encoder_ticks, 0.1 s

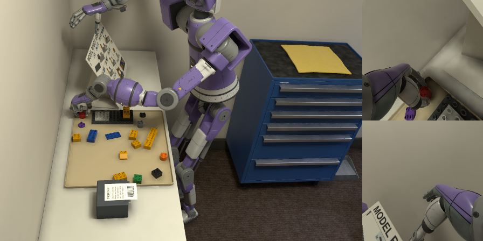R joints 1 113 18 132 47 -46 79, 476 -274 1206, 39 0 -92, 92 0 39, 96, tips 15 -12 123, 21 106 124, 4 106 125, -13 107 122. L joints 58 1 -45 65 28 -61 3, 565 -71 886, 0 0 -100, -80 61 0, 25, tips 15 -28 124, 23 -68 125, 7 -67 125, -10 -41 59. Torso joints 508. Base. Camera 905 1318 1990, -42 -66 -62, -88 46 11
2055,3334,2248,3554,2587,1525,2950,96,15,-12,123,21,106,124,4,106,125,-13,107,122,2706,2059,1540,2792,2367,1356,2079,25,15,-28,124,23,-68,125,7,-67,125,-10,-41,59,508,0,0,2048

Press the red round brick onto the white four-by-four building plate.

2054,3334,2248,3554,2587,1525,2951,96,15,-12,123,21,106,124,4,106,125,-13,107,122,2706,2076,1541,2834,2392,1327,2057,10,16,-42,120,23,-63,124,6,-60,123,-10,-42,57,508,0,0,2048
